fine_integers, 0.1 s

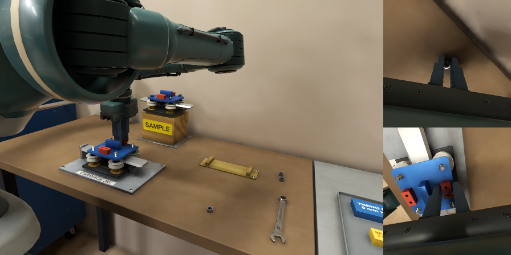R 343 -18 82, 0 -1 -100, 100 1 0, 22. L 648 243 14, 17 10 -98, 49 -87 0, 12. Base. Camera -208 -482 365, 87 38 -32, 41 -91 6
34337,-1778,8247,22048,22268,-64,2221,64770,24268,1389,-29773,-7778,-2981,1202,0,0,0

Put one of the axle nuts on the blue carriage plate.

34433,-2009,9747,22049,22273,-72,2222,64318,23921,3239,-29771,-7778,-2979,37,1,-1,0
